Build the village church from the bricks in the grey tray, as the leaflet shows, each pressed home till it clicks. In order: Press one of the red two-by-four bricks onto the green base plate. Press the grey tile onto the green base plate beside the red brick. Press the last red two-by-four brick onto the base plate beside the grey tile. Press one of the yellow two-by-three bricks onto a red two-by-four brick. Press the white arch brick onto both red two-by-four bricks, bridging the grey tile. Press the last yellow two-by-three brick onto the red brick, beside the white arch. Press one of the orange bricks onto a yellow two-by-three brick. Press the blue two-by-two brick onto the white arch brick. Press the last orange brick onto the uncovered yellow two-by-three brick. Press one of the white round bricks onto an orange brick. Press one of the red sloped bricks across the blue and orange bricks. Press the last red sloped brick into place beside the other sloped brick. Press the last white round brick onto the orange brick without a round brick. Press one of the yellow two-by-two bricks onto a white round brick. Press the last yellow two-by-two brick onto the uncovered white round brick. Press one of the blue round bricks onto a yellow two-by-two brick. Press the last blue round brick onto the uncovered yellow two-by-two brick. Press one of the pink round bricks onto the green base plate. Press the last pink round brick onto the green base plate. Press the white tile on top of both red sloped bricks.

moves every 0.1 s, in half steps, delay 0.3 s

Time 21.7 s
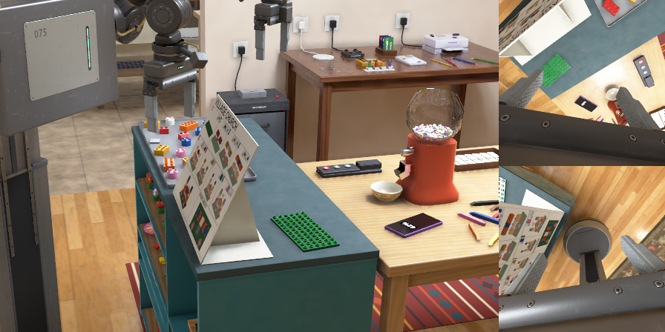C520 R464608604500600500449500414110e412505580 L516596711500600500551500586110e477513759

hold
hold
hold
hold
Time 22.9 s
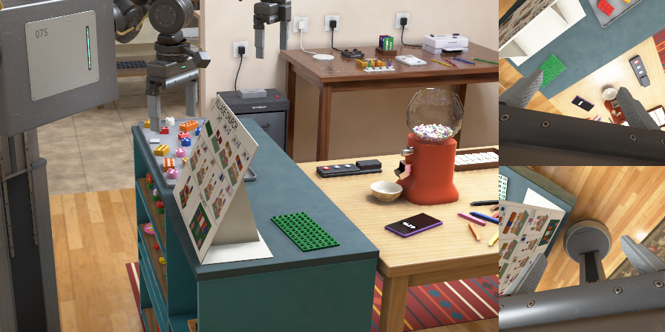C520 R464608604500600500449500414110e412505580 L517597716502600500554498584110e474513762

L505510586506520492500e459500541
L501514595506520492500e456504544
L497518602506522492500e452508548
L490522606506526495500e449512551
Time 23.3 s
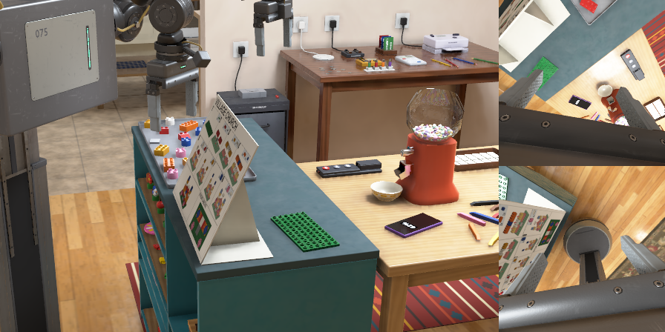C520 R464608604500600500449500414110e412505580 L519598730507600502563494578110e468513768

L483530607506528495500e448518552
L476538608506530497500e445522555
L469548607506532497500e445528555
L460556604506534500500
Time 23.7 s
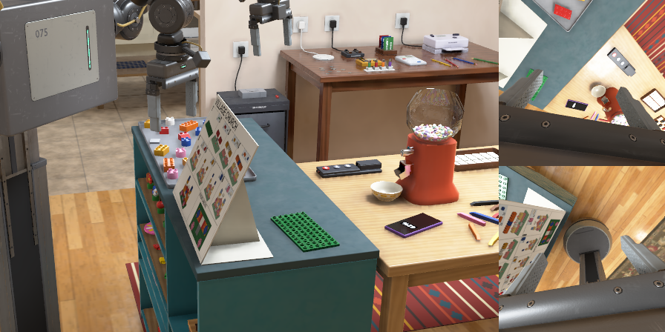C520 R464608604500600500449500414110e412505580 L518602749511599503574489566110e459515778

L455564598506536500500
L448570588504538502500
L442578579503540503500e449550554
L438582572503540503500e450556549
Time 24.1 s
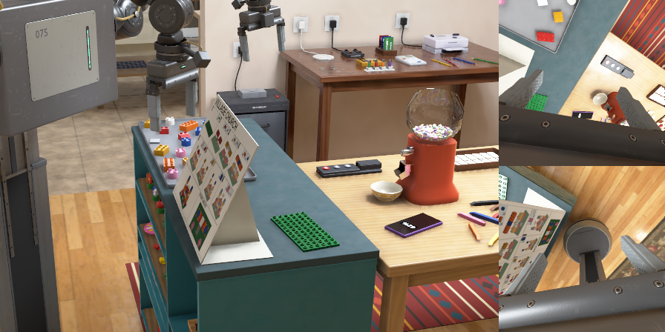C520 R464608604500600500449500414110e412505580 L511612768513599503587487548110e448521789

L436582569506540503500e451558547
L433584566507540504500e451558541
L430582557507540507500e454556538
L431584543505542509500e461560534
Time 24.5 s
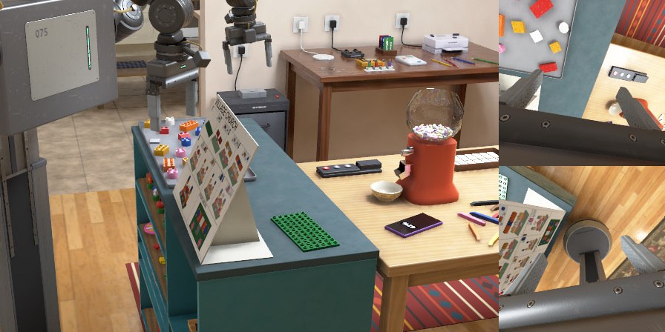C520 R464608604500600500449500414110e412505580 L500627782512599502596488524110e439531798

L431582532505542509500e465562530
L436580522504540507500e468558525
L439576514501538507500e473556520
L443572504500538508500e478552518
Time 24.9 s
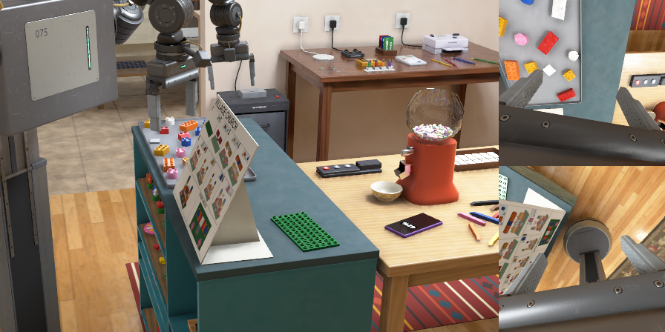C520 R464608604500600500449500414110e412505580 L488643792509600502600492497110e431542805

L449564499500536508500e484550515
L455556496501532507500e488542511
L462548495500528506500e487538510
L468540492498524504500e490532507
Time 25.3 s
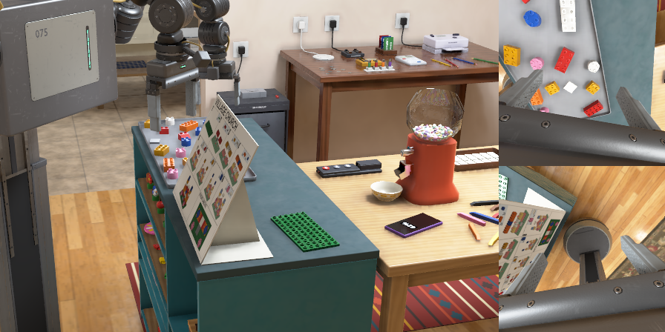C520 R464608604500600500449500414110e412505580 L477657793504600501596496473110e426552809

L475532494498520504500e490528507
L480524494498514504500e496520504
L489514497
L494506497
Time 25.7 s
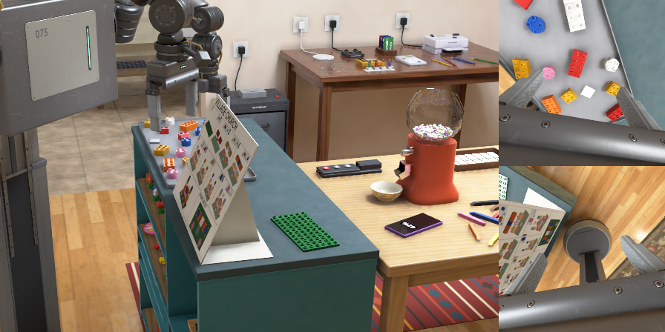C520 R464608604500600500449500414110e412505580 L471665792501600500590499457110e424559810

L499500499500502500500
hold
hold
hold
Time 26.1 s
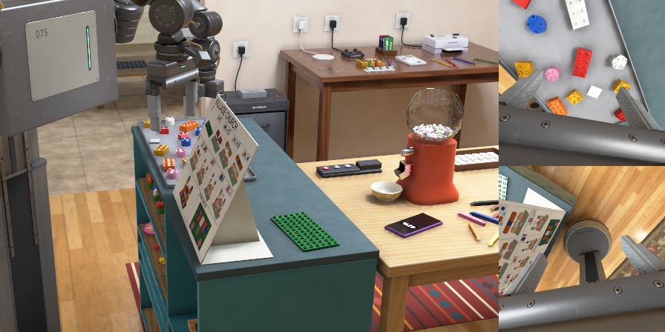C520 R464608604500600500449500414110e412505580 L469667792500600500589500454110e424560810

L500518500500498500460
L500540500500498500460
L500566500500500500460
L500578500500500500460
L500570500500500500467e531538501
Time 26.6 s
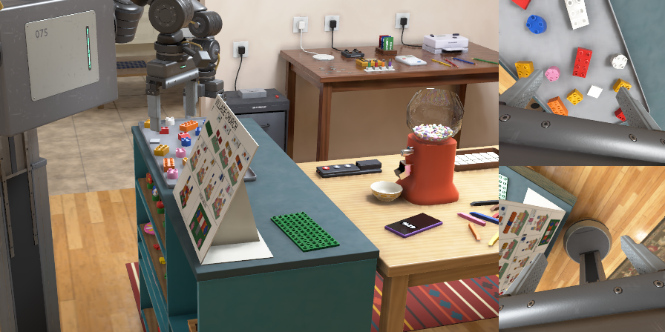C520 R464608604500600500449500414110e412505580 L469668792500600500589500454100e425562810

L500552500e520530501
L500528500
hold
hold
